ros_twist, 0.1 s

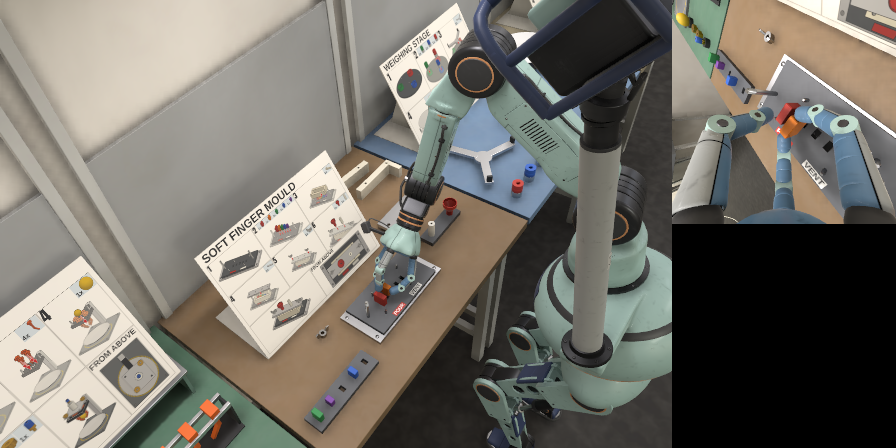R 332 259 68, -1 70 -72, 1 -72 -70, 30, tips 0 -22 147, 20 11 147, -20 12 147. Base. Camera -185 866 1146, 50 -47 -73, -77 -63 -12

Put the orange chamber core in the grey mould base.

twist: {linear: {x: 0.000, y: 0.000, z: 0.000}, angular: {x: 0.00, y: 0.00, z: 0.00}}
gripper: {position: 0.015}
thumb: {thumb_x: 0.000, thumb_y: 0.000, thumb_z: 0.000}
index: {index_x: 0.000, index_y: 0.000, index_z: 0.000}
middle: {middle_x: 0.000, middle_y: 0.000, middle_z: 0.000}
cmd_vel: {linear: {x: 0.000, y: 0.000}, angular: {z: 0.00}}
